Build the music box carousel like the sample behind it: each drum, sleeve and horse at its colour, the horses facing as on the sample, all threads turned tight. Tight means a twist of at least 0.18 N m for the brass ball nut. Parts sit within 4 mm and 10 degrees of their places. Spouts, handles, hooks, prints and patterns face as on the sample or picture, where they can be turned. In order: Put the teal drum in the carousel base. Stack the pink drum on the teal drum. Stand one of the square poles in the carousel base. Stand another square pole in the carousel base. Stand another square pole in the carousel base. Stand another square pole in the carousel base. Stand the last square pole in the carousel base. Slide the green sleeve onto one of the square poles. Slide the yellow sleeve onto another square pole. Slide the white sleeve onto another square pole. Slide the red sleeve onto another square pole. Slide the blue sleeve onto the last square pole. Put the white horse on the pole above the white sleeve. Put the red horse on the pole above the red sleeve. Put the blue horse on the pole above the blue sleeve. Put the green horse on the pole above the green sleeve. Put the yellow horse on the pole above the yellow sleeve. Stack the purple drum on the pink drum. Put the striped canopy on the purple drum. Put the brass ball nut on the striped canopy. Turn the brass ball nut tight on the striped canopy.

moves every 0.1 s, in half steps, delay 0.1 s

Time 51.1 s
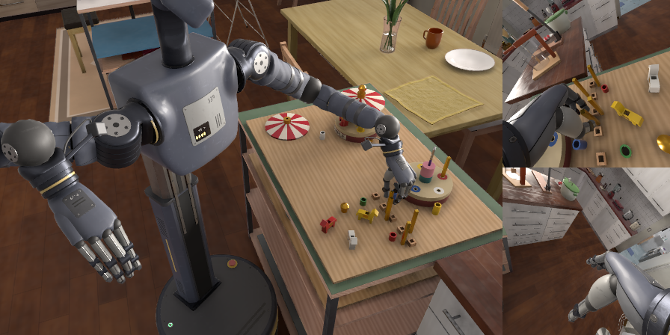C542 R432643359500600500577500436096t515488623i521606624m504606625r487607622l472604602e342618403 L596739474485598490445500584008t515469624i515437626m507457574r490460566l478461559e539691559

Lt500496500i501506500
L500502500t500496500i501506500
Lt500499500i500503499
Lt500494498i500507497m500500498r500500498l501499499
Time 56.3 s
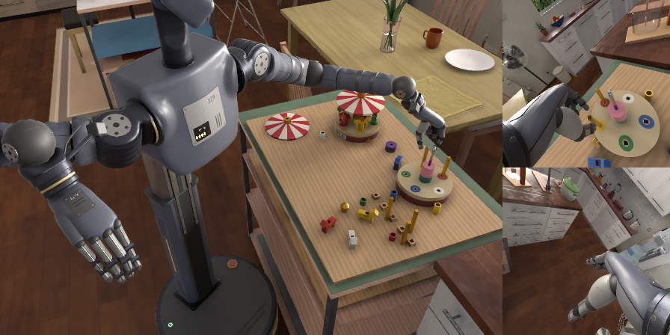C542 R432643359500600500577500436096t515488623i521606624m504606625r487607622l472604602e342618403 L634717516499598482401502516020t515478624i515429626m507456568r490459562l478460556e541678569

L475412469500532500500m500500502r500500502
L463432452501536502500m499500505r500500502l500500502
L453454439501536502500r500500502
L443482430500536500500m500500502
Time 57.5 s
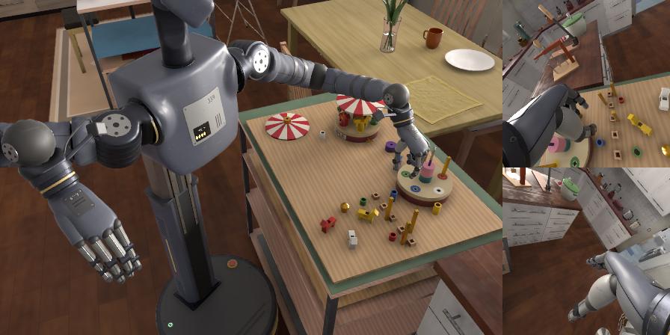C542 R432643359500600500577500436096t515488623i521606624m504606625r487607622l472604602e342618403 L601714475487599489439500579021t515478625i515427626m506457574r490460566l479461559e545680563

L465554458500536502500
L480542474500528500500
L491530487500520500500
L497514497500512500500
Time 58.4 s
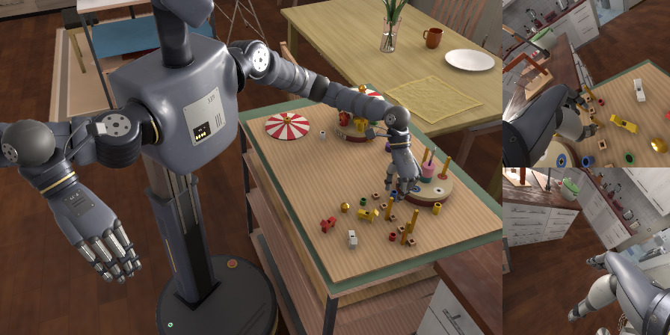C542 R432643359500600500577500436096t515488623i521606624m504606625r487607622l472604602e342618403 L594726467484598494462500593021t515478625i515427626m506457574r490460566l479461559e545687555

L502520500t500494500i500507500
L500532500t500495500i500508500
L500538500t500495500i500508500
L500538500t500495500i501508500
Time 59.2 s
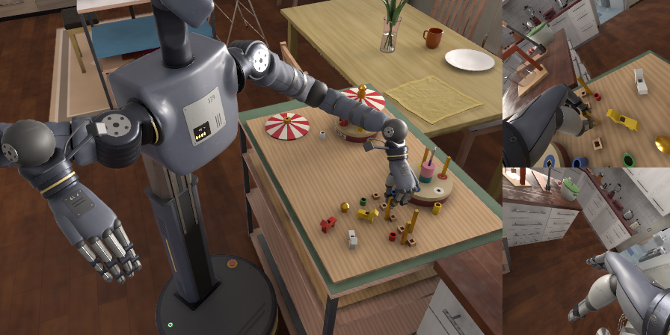C542 R432643359500600500577500436096t515488623i521606624m504606625r487607622l472604602e342618403 L594738467484598494462500593001t515466625i516445627m506457574r490460566l479461559e543691553

L500506500500498500500t501492497i501508497m500500497r500500497l500500498
hold
Lt501493498i501506498m500500497r500500497l500500497
Lm500500497r500500497
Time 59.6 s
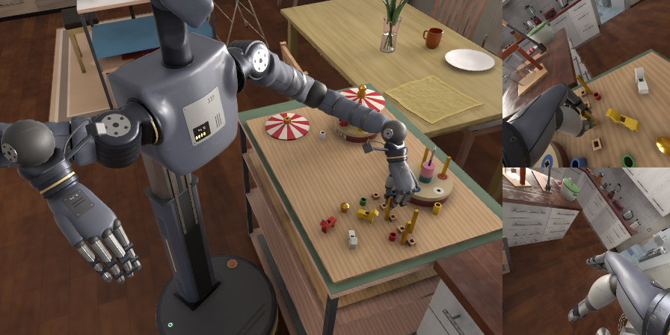C542 R432643359500600500577500436096t515488623i521606624m504606625r487607622l472604602e342618403 L594739467484598493461500592000t515466624i516446626m506457571r490460564l479461557e542691553

Lm500500497l500499498
hold
L500490502m500499498r500499498l500499498
L500476502500498500500
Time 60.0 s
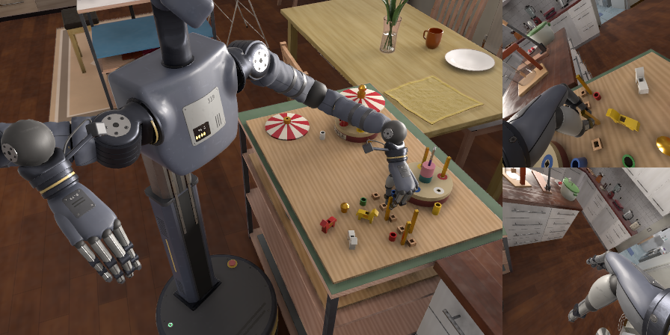C542 R432643359500600500577500436096t515488623i521606624m504606625r487607622l472604602e342618403 L594739467484598493461500592000t515466624i516446626m506457568r490460561l478460555e542691553

L506458510500488500500
L515446524500476500500
L529446550500470500500
L542452572500466500500
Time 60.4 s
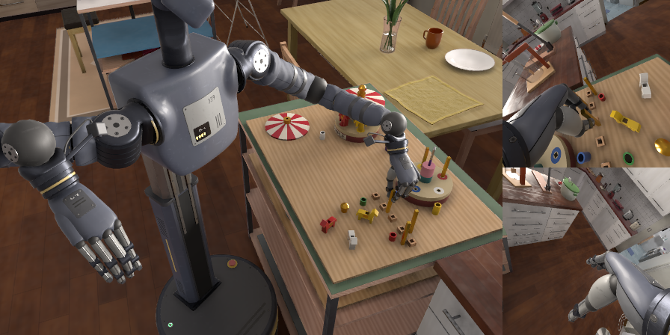C542 R432643359500600500577500436096t515488623i521606624m504606625r487607622l472604602e342618403 L597729471485598492450500587000t515466624i516446626m506456567r490459559l478459553e543686559

L549462584500466500500
L552472589500468500500
L555484592500468500500
L553492592500466500500
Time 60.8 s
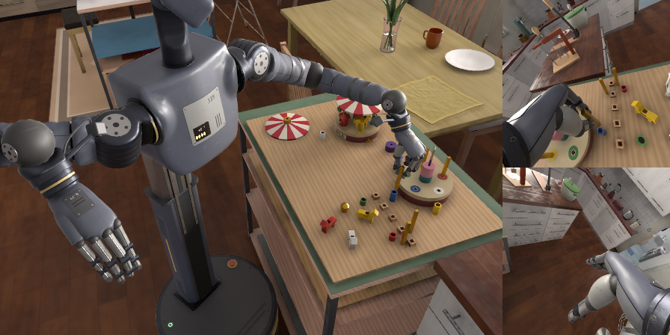C542 R432643359500600500577500436096t515488623i521606624m504606625r487607622l472604602e342618403 L608722490488598488430500572000t515466624i516446626m506456567r490459559l478459553e540678570

L547506584500466500500
L540518572502466500500
L526524546502470500500
L512524519500480498500
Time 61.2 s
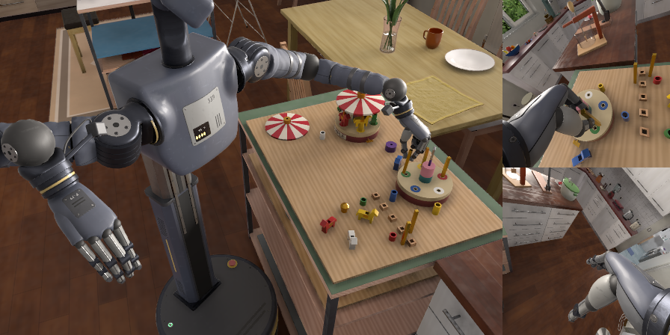C542 R432643359500600500577500436096t515488623i521606624m504606625r487607622l472604602e342618403 L617723505490598485416500554000t515466624i516446626m506456567r490459559l478459553e537676573

L503514505500490498500
L500504500
hold
hold
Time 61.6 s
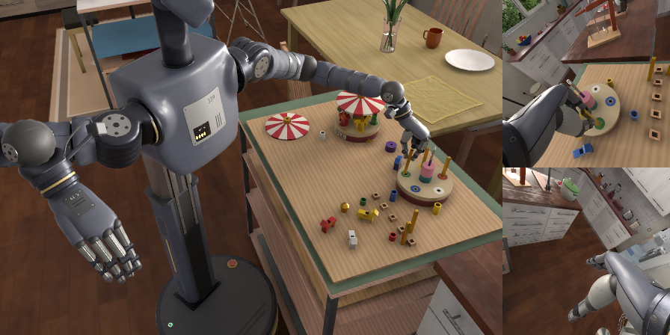C542 R432643359500600500577500436096t515488623i521606624m504606625r487607622l472604602e342618403 L618726508492598484411500545000t515466624i516446626m506456567r490459559l478459553e536678574

L500504500499492496500
L502506500498486493500
L502508500
L500508500
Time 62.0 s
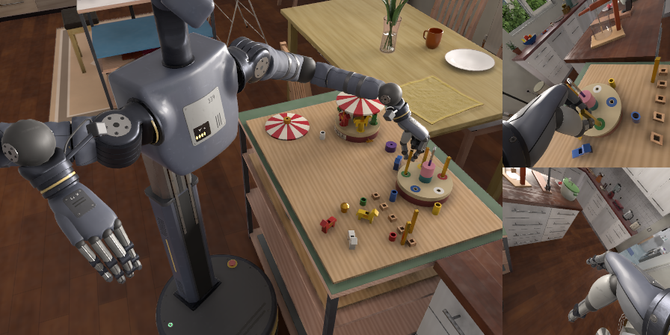C542 R432643359500600500577500436096t515488623i521606624m504606625r487607622l472604602e342618403 L619727508496598483408503540000t515466624i516446626m506456567r490459559l478459553e534680574

L500512500500498500500
L500514500
L500514500
L500512500
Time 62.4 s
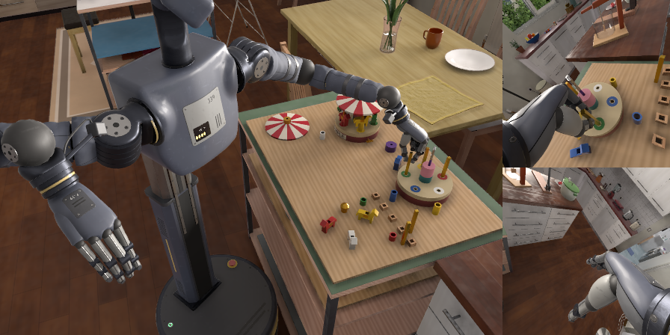C542 R432643359500600500577500436096t515488623i521606624m504606625r487607622l472604602e342618403 L619730508496598483408503539000t515466624i516446626m506456567r490459559l478459553e534681573

L500508500
hold
hold
hold
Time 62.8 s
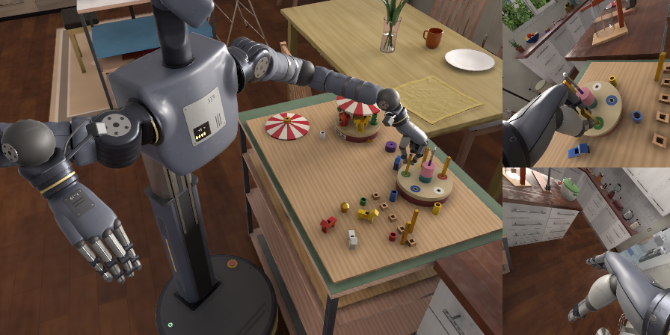C542 R432643359500600500577500436096t515488623i521606624m504606625r487607622l472604602e342618403 L619731508496598483408503539000t515466624i516446626m506456567r490459559l478459553e533682573

Lt501496499i500503499
L500498500t499500500i500501500
Lt500502500i500499500
L500494500t500503500i500498500
L500480500t501504500i500496500
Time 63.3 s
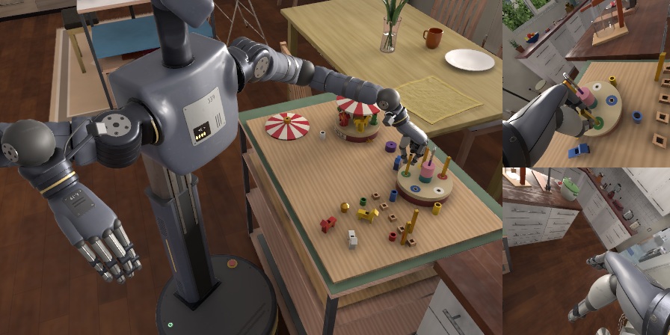C542 R432643359500600500577500436096t515488623i521606624m504606625r487607622l472604602e342618403 L619731508496598483408503539003t515468625i516445626m506456567r490459559l478459553e534682573

L498464500500502500500t501507500i499489500m500500502r500500502l500500501
L499446498500506500500t500512500i499484499l500500503
L500432494500512500500t500507500m500500502
L499436481500524500500m500500502r500500502
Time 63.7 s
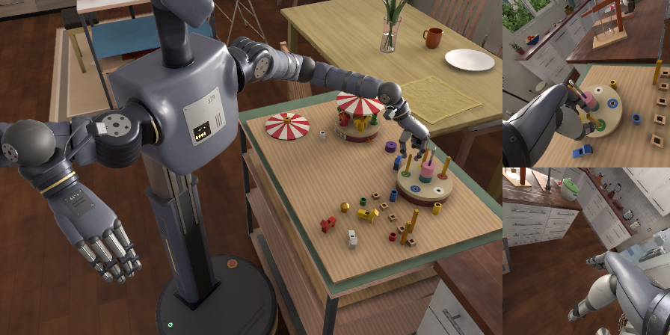C542 R432643359500600500577500436096t515488623i521606624m504606625r487607622l472604602e342618403 L619722508496598483409503542019t515478625i515432626m506456569r490459561l478459555e536676575

L496450468500532500500i500498500m500500502l500500502
L491468452501534502500m500500502r500500502
L491478438501534502500m500500502r500500502
L490488425500534502500m500500502l500501501
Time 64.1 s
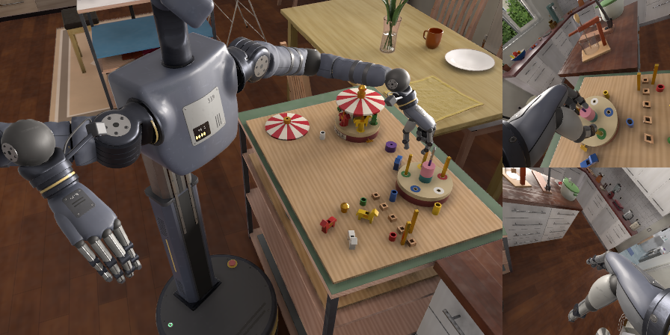C542 R432643359500600500577500436096t515488623i521606624m504606625r487607622l472604602e342618403 L618713501492599485419503559022t515479625i515427625m506456571r490459563l478459557e540672573

L486496416500534502500m500500502r500500502l501502502
L483506411500534500500m500500502
L483512409500536500500
L485520410500536500500
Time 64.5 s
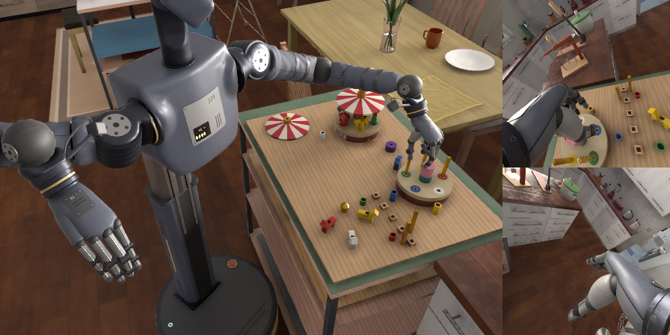C542 R432643359500600500577500436096t515488623i521606624m504606625r487607622l472604602e342618403 L614712484488599488438502578022t515479625i515427625m506456573r491459565l479461560e548676562

L485524410500534500500
L485530418500534500500
L487532427500534500500
L488536441502534500500
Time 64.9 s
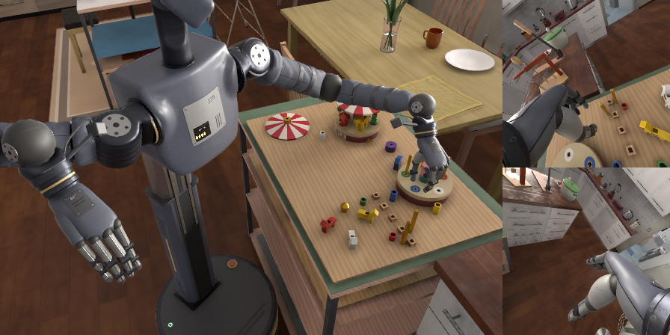C542 R432643359500600500577500436096t515488623i521606624m504606625r487607622l472604602e342618403 L611717465485599492461501592022t515479625i515427625m506456574r491459566l479461560e554682544

L491536454502534500500
L497530472500528500500
L499524487500520500500
L499512498500510500500
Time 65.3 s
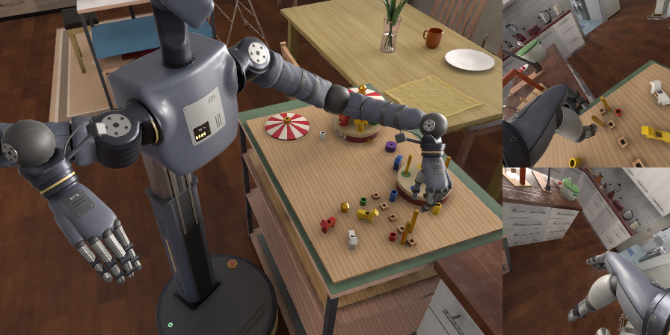C542 R432643359500600500577500436096t515488623i521606624m504606625r487607622l472604602e342618403 L609725454483598498486500599022t515479625i515427625m506456574r491459566l479461560e557684529

hold
hold
L500500500
L500502500t500495500i500504500
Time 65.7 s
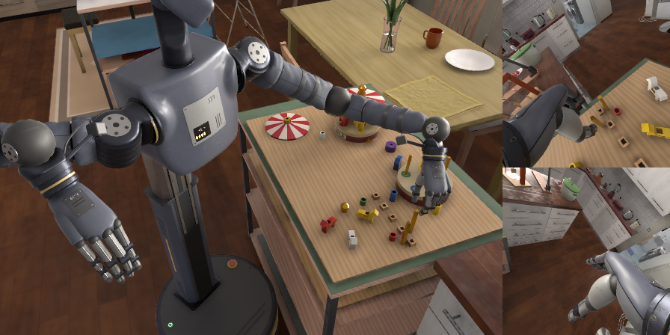C542 R432643359500600500577500436096t515488623i521606624m504606625r487607622l472604602e342618403 L609726454483598498489500599022t515479625i515427625m506456574r491459566l479461560e557684529

L500510500500496500500t500494500
L502520500500494500500t500495500i500505500
L500532500t500495500i500505500
L500538500t500495500i500505500
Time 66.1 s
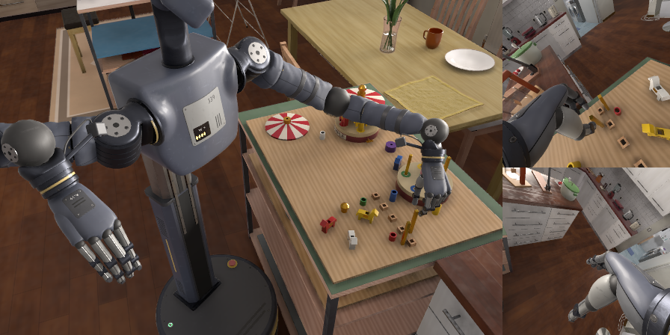C542 R432643359500600500577500436096t515488623i521606624m504606625r487607622l472604602e342618403 L609729454483598498486500599014t515473625i516432625m506456574r491459566l479461560e556686529

L500540500t500495500i500505500
L500536500t500495500i500505500
L500526500t500495500i500505500
L500516500t499495500i500505500
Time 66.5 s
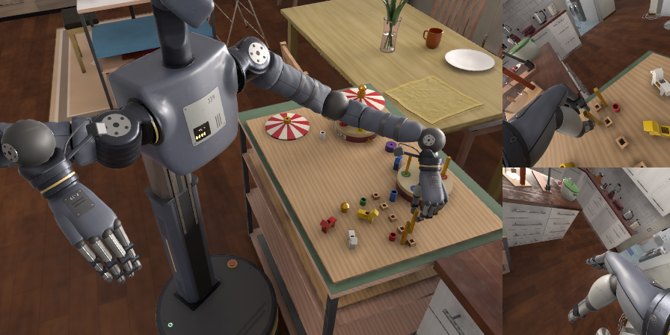C542 R432643359500600500577500436096t515488623i521606624m504606625r487607622l472604602e342618403 L609737454483598498486500599006t515468625i516437626m506456574r491459566l479461560e555687527

L500510500t499495500i500505500
Lt500495500i501505500
Lt501497499i501504499
Lt501494497i501506497m500501498r500500498l500499498
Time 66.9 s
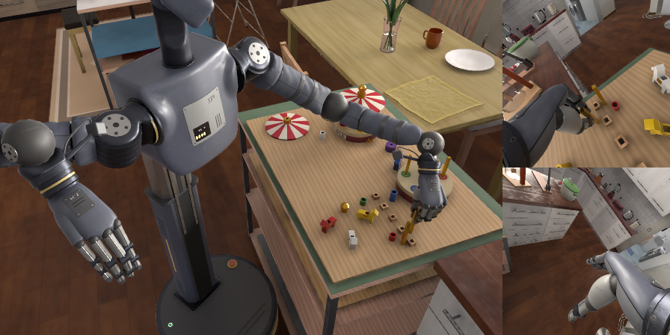C542 R432643359500600500577500436096t515488623i521606624m504606625r487607622l472604602e342618403 L609739454483598498486500599000t515463625i516442626m506456574r491459566l479461560e555688527

L500502502m500500497r499500497l501500497
Lt501491498i501507498m500500497l501500497
L500498500m500500497r500500497l500500497
L500488500
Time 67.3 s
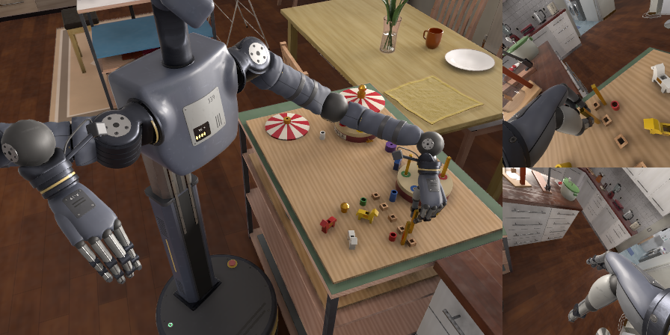C542 R432643359500600500577500436096t515488623i521606624m504606625r487607622l472604602e342618403 L609739454483598498486500599000t515463625i516442626m506456571r490460563l479461557e555688527

L501476502500498500500t501493498i501508498m500500497r500499497l500499498
L510456511500492500500
L521442524500486500500
L540442545500484500500
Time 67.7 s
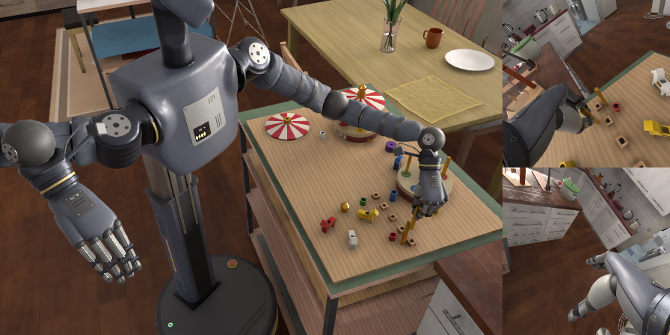C542 R432643359500600500577500436096t515488623i521606624m504606625r487607622l472604602e342618403 L610734455483599497484500599000t515463625i516442626m506456568r490459560l479460554e555687529

L554454563500484500500
L565464570500484500500
L567474572500486500500
L568484575500486500500
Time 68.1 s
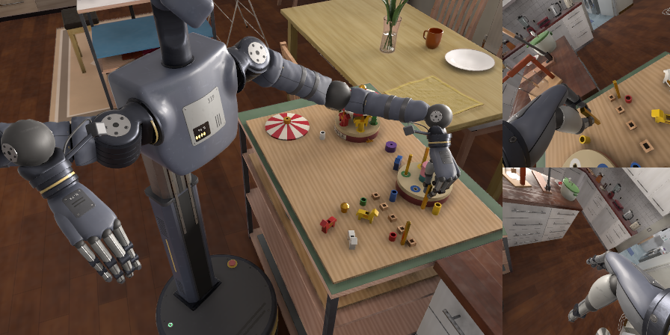C542 R432643359500600500577500436096t515488623i521606624m504606625r487607622l472604602e342618403 L621723467484599495472500596000t515463625i516443626m506456568r490459559l479460554e558681534

L566494574500486500500
L558508566500484500500
L549518553500484500500
L531524532502486499500
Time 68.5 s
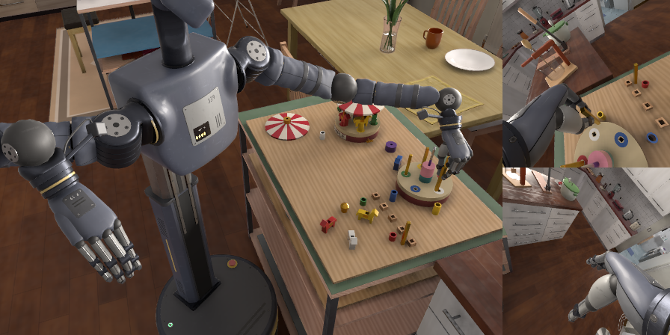C542 R432643359500600500577500436096t515488623i521606624m504606625r487607622l472604602e342618403 L635722483484598493461500592000t515463625i516443626m506456568r490459559l479460554e562675533

L513522514502490499500
L503514505
hold
hold
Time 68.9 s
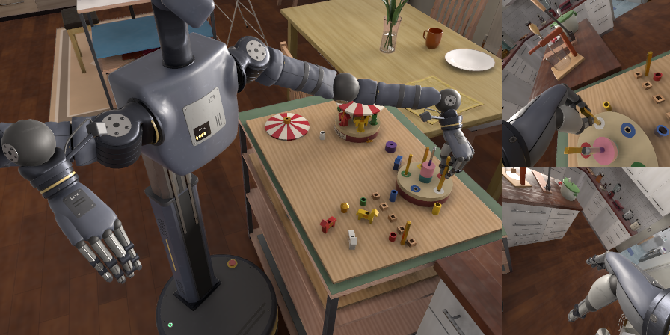C542 R432643359500600500577500436096t515488623i521606624m504606625r487607622l472604602e342618403 L639726487484598492455500589000t515463625i516443626m506456568r490459559l479460554e563674532

hold
L500504502497492497500
L499508504495488497500
L499508504496492499500
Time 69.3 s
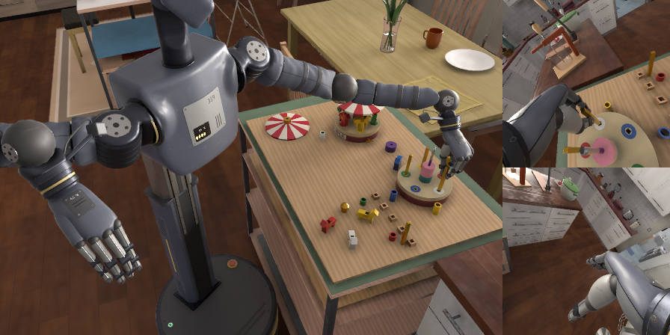C542 R432643359500600500577500436096t515488623i521606624m504606625r487607622l472604602e342618403 L639727487486599491451501587000t515463625i516443626m506456568r490459559l479460554e562675533

L500508500
L499512498
L500514498
L500514500
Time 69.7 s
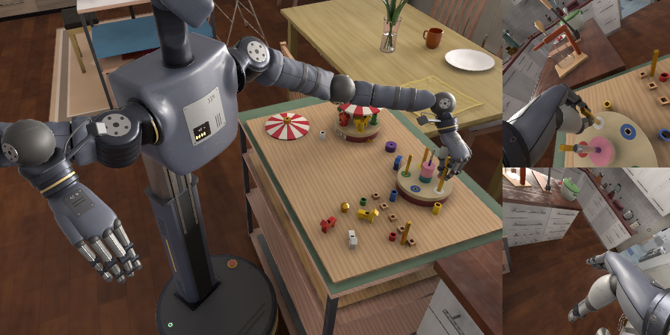C542 R432643359500600500577500436096t515488623i521606624m504606625r487607622l472604602e342618403 L639730487486598489449503586000t515463625i516443626m506456568r490459559l479460554e560677534

L500512502
L500508502
hold
hold
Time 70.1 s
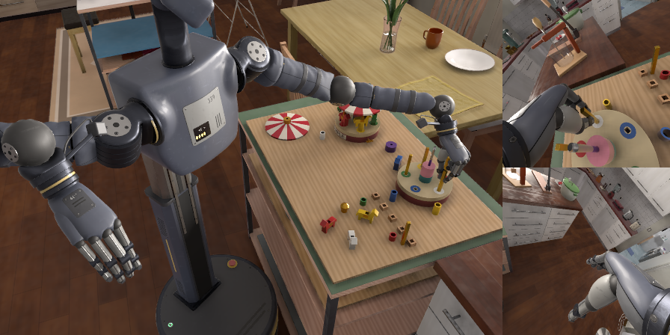C542 R432643359500600500577500436096t515488623i521606624m504606625r487607622l472604602e342618403 L639732488486598489449503586000t515463625i516443626m506456568r490459559l479460554e560677534

Lt501494498i501506498m500500499l500500499
L500498500t500498499i500502499l500500499
Lt500501500i500499500m500500501l500500501
L500494500t500502500i500498500m500500501l500500501
L500478500t500503500i500497500
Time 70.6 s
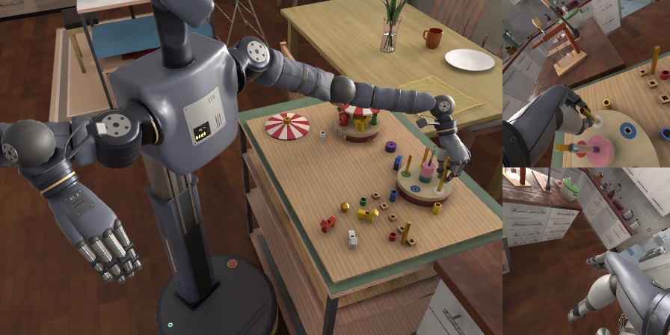C542 R432643359500600500577500436096t515488623i521606624m504606625r487607622l472604602e342618403 L639731488486598489449503586001t515464625i516441626m506456568r490459559l478460554e560677533

L500462500t500504500i499496500
L498454500500496500500t500511500i499489500m500500502r500500502l500500502
L496454499500492500500t500512500i499488500l501501503
L492466492500482500500m500500502r500500502
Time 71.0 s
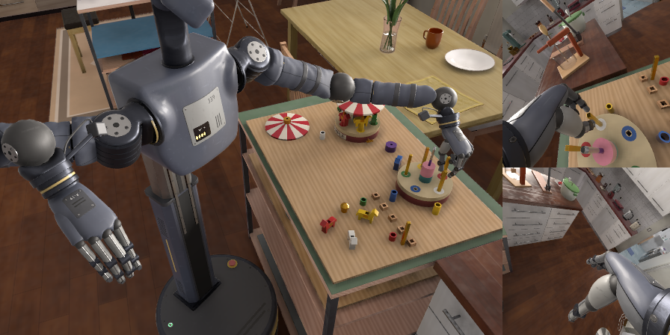C542 R432643359500600500577500436096t515488623i521606624m504606625r487607622l472604602e342618403 L639722487487599489447502585016t515474625i515431626m506456570r490459561l478460556e560676538

L484480482500470500500m500500502r500500502l501501503e481508545
L471490468500466500500i500500499m500500502r500500502
L457494456500464502500m500500502r500500502
L448498444500464502500m500500502r500500502
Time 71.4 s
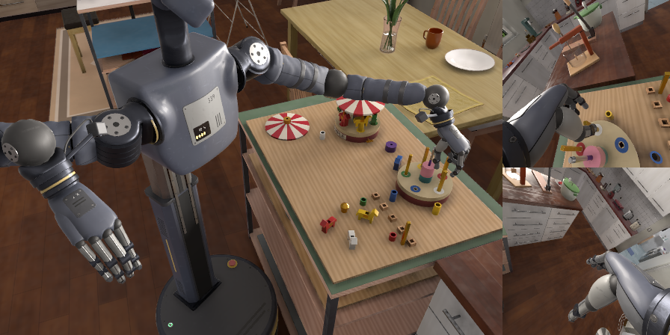C542 R432643359500600500577500436096t515488623i521606624m504606625r487607622l472604602e342618403 L635719482489599487431502572021t515478625i515428625m506456572r490459563l479461559e557678545

L442500434500464500500
L437502429500462502500m500500502r500501501
L433506423500462502500r500501501
L433508423500462502500
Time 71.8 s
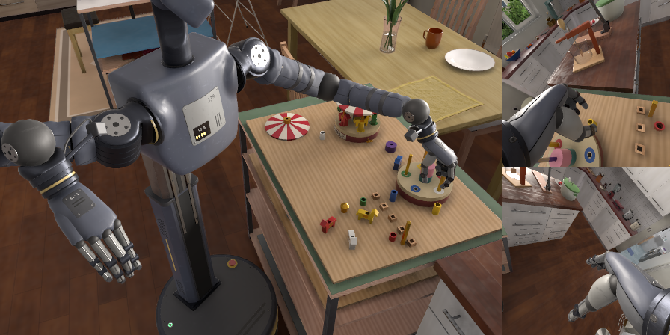C542 R432643359500600500577500436096t515488623i521606624m504606625r487607622l472604602e342618403 L622719468493599485413501550022t515479625i515428625m507456574r490459565l479461559e552682548

L434510426500462502500r500500501
L439512431500462502500
L444514437500462500500
L452516445500462500500
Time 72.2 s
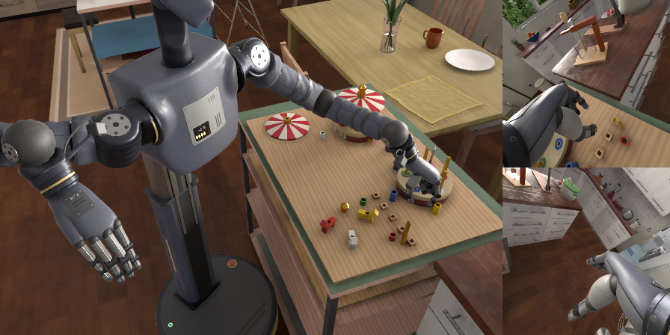C542 R432643359500600500577500436096t515488623i521606624m504606625r487607622l472604602e342618403 L606722450497598483402501520022t515479625i515428625m507456574r490460566l479461559e548694535

L462516455500464502500
L476516473501466502500
L487516486502472500500
L493510494500484500500
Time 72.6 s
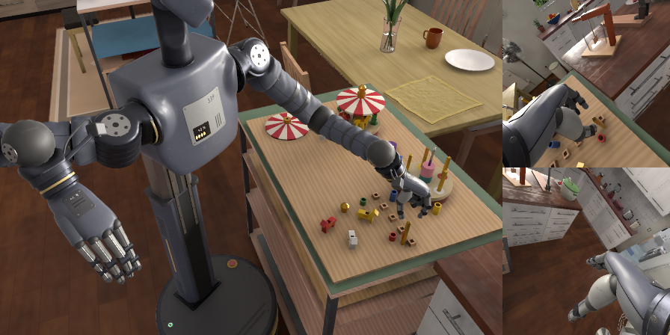C542 R432643359500600500577500436096t515488623i521606624m504606625r487607622l472604602e342618403 L600726443501599483400500495022t515479625i515428625m507456574r490460566l479461559e545699523

hold
hold
hold
L502510500500498500500t500494499i500503500
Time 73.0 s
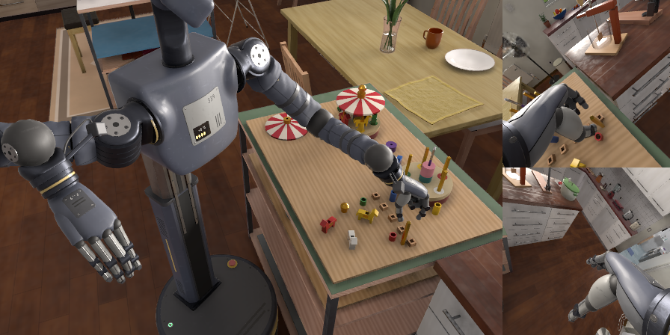C542 R432643359500600500577500436096t515488623i521606624m504606625r487607622l472604602e342618403 L600726443501598483400500492022t515479625i515428625m507456574r490460566l479461559e544700523

L502522500500494500500t500493499
L500534500t500494500i500504501
L500538500t500496500i500503500
L498538500t500497500i500505500
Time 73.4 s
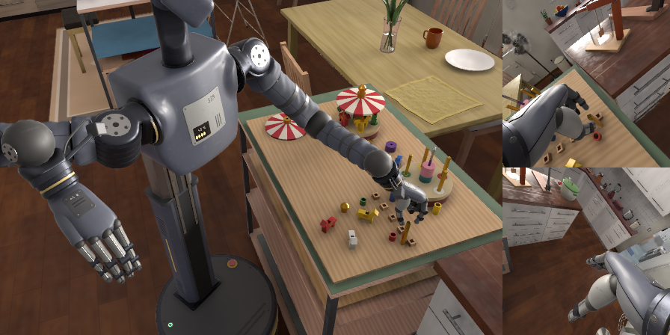C542 R432643359500600500577500436096t515488623i521606624m504606625r487607622l472604602e342618403 L600732443502598483401500490013t515472624i515431626m507456574r490460566l479461559e543701522

L498536500t500496500i500506500
L500528500
L502518500t500496500i500505500
L500508500t500496500i501506500
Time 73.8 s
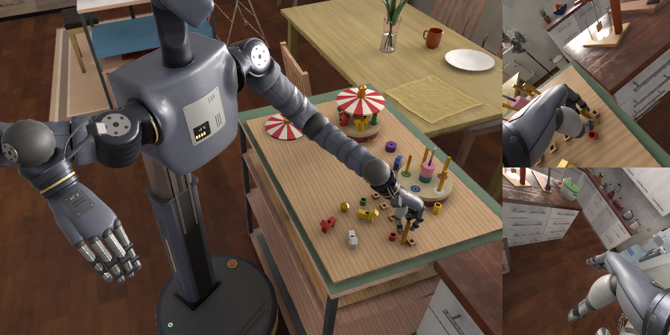C542 R432643359500600500577500436096t515488623i521606624m504606625r487607622l472604602e342618403 L600738443502598483401500490006t515468624i515438626m507456574r490460566l479461559e541703522

L500504500t500496500i501506500
Lt500496500i501506500
Lt500499500i500504500
Lt500496498i500505498m500500499r500500499
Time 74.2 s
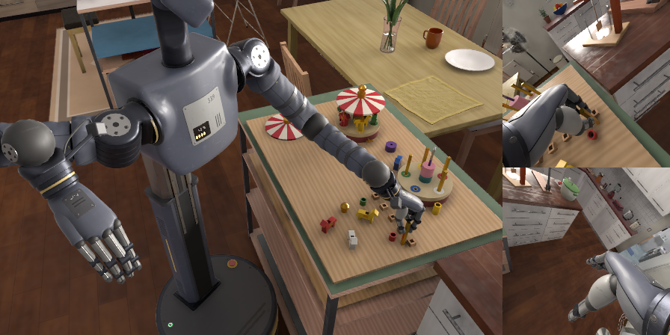C542 R432643359500600500577500436096t515488623i521606624m504606625r487607622l472604602e342618403 L600739443502598483401500490000t515465625i516443626m507456574r490460566l479461559e540703522

Lt501494498i501506497m500500497r500500497l500499498
L500498500t501491498i501507498l501500497
L500490500m500500497r500500497l501500497
L500480502500498500500t500493498m500500497r500500497l500500498
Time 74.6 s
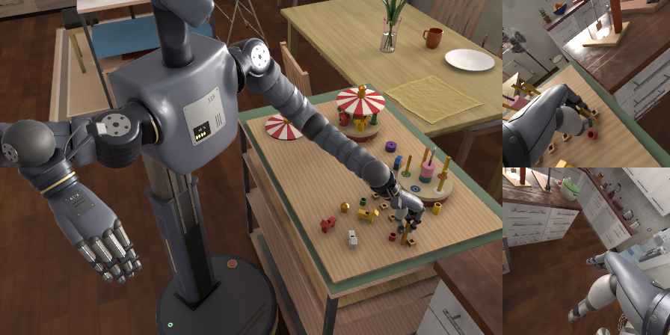C542 R432643359500600500577500436096t515488623i521606624m504606625r487607622l472604602e342618403 L600739443502598483401500490000t515464624i516443626m507456572r490460563l479461557e540703522

L502472507500492500500i501508497m500500497r500500497l500499498
L507466514500484500500
L516468537502476500500t501493498m500500497r500499498l500499499e511490507
L526470560500470500500e511488521
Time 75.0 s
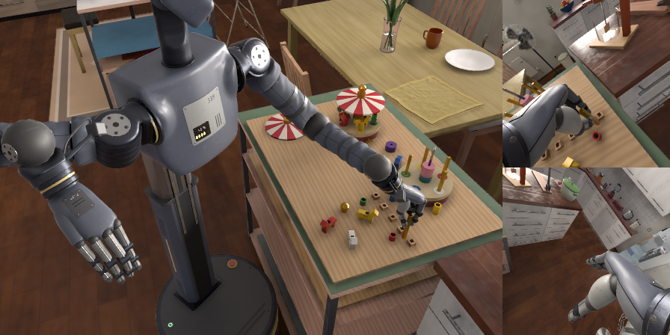C542 R432643359500600500577500436096t515488623i521606624m504606625r487607622l472604602e342618403 L602732447504599483402500479000t515464624i516444626m507456568r490459560l479460554e542702522

L536472579500470500500
L538478588500472500500
L538480588500474500500
L538484588500474500500
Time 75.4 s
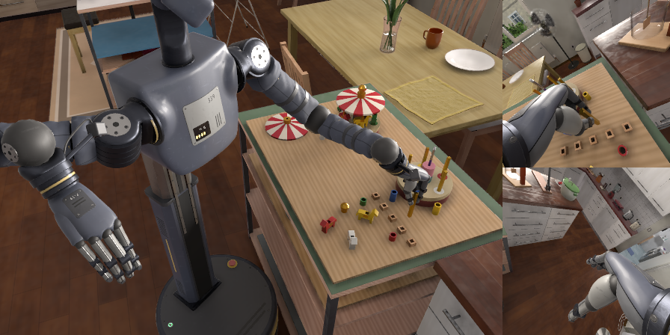C542 R432643359500600500577500436096t515488623i521606624m504606625r487607622l472604602e342618403 L609727463507598484408500460000t515464624i516444626m507456566r490459559l479460554e543700528

L538486588502474500500
L538490586502474500500e508484535
L535496577500472500500e505488528
L528502563500472500500e502494515
